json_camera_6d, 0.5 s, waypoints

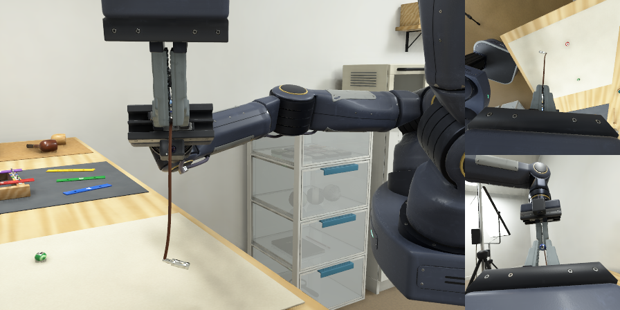R -70 -58 500, 13 -19 -97, -99 3 -14, 13. L -62 -44 447, -2 92 40, -100 1 -7, 2. Camera 230, -1 -98 -19
{"right": {"position": [-0.070, -0.058, 0.500], "rotation": [-0.060, -0.981, 0.187, -0.990, 0.034, -0.139], "gripper": 0.013}, "left": {"position": [-0.062, -0.044, 0.447], "rotation": [0.070, 0.397, -0.915, -0.997, 0.007, -0.073], "gripper": 0.002}}

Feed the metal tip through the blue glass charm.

{"right": {"position": [-0.069, -0.049, 0.495], "rotation": [-0.059, -0.981, 0.187, -0.990, 0.034, -0.134], "gripper": 0.010}, "left": {"position": [-0.064, -0.042, 0.447], "rotation": [-0.002, 0.437, -0.899, -1.000, -0.025, -0.010], "gripper": 0.000}}
